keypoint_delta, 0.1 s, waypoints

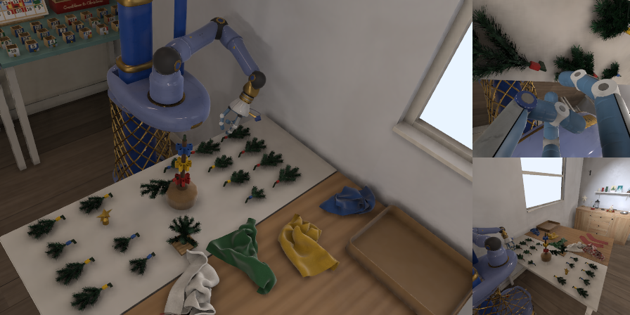R 105 1142 1384, -40 85 -33, -67 -52 -53, 28, tips 0 29 102, 17 10 147, -16 9 146. Base. Camera 1211, 9 68 72, 99 -13 0

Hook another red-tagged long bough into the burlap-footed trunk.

R505519507498497498504502502t500500500i501501500m500500500 B500500500
